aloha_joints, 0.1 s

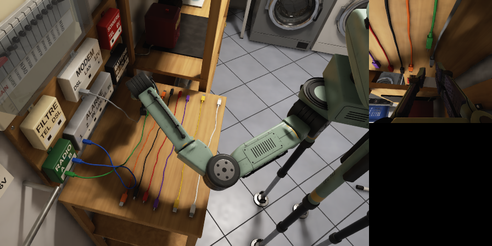R joints -51 82 75 91 -103 -77 37, 811 -69 63, 14 -56 -82, 97 25 -1, 23. Torso joints 598. Base. Camera 540 638 873, 9 -60 -79, -97 -22 6
[-0.883, 1.430, 1.304, 1.583, -1.799, -1.347, 0.645, 0.19, 0.598, 0.000, 0.000, 0.000]

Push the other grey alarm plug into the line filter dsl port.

[-0.874, 1.422, 1.305, 1.570, -1.787, -1.343, 0.656, 0.19, 0.599, 0.000, 0.000, 0.000]
